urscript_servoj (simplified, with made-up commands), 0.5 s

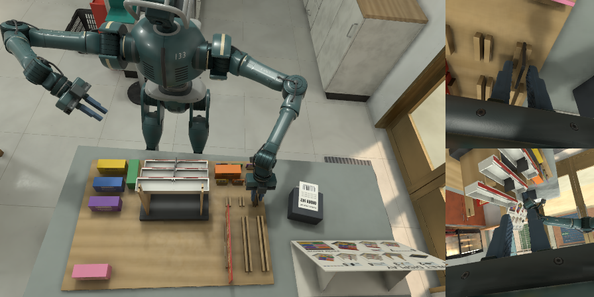R joints 134 72 -115 118 -40 57 140, 395 -167 325, 17 77 -62, -98 22 0, 22. L joints 99 64 -115 89 -94 61 -147, 527 407 54, 26 3 -97, -10 99 0, 20. Torso joints 429. Base. Camera 982 207 1086, -54 4 -84, -6 99 9
right: servoj([2.3382, 1.2632, -1.9991, 2.0556, -0.6913, 0.9944, 2.4415])
right: rq_move(205)
left: servoj([1.7260, 1.1163, -2.0026, 1.5607, -1.6481, 1.0575, -2.5587])
left: rq_move(209)
set_torso([0.429])
set_base([0.000, 0.000, 0.0000])

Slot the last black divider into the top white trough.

left: rq_move(255)
